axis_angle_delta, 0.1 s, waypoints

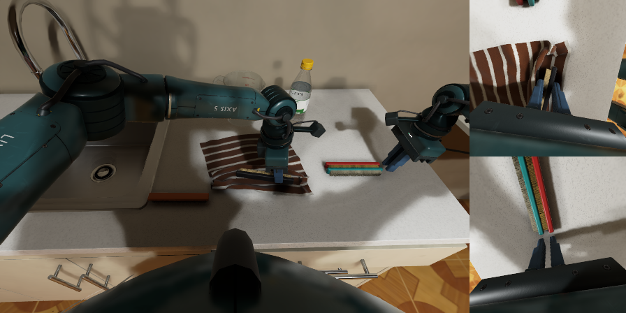R 498 -422 938, 1 14 -99, 100 0 1, 11. L 457 -113 947, -3 -17 -99, -98 18 0, 18. Base. Head 0 48. Camera 108 0 1402, 67 0 -74, 0 -100 0

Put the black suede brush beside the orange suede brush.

right position: 0.0 0.0 1.4; rotation: 0.62 -0.20 0.76 0.7; gripper: 1.3
left position: -0.3 0.0 1.3; rotation: 0.01 -0.14 0.99 0.4; gripper: 1.4
base: 0.0 0.0 0.0
head: 0.3 -0.9
